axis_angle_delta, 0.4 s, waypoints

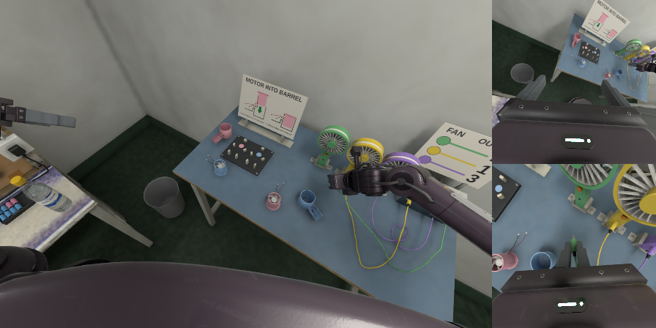R 533 -246 111, 50 11 -86, 25 -97 2, 11. L 380 469 435, 56 -39 -73, -22 -92 32, 110. Base. Camera 124 12 740, 56 9 -82, 15 -99 0

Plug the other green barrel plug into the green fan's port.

right position: 5.3 3.1 -1.3; rotation: -0.02 -0.12 -0.99 28.5; gripper: 0.0
left position: 0.0 0.1 0.0; rotation: 0.24 -0.94 -0.23 0.1
base: 0.0 0.0 0.1
